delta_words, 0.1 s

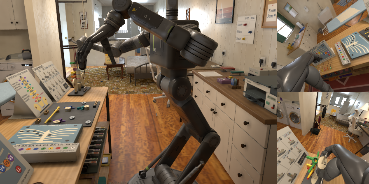R -517 271 1911, -38 92 1, 4 0 100, 37, tips 16 20 124, 24 71 125, 6 74 125, -10 43 55, -22 42 51. L -151 124 839, 2 100 -3, 96 -1 30, 96, tips 15 12 123, 21 -106 124, 4 -106 125, -13 -107 122, -28 -104 102. Base. Camera 1297, 0 27 96, 100 2 0

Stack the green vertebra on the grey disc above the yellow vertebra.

R right 1 down 36 tipaway 0 close 15t500523495i498489498m500487496r500500500l500500500 L right 0 B500500500
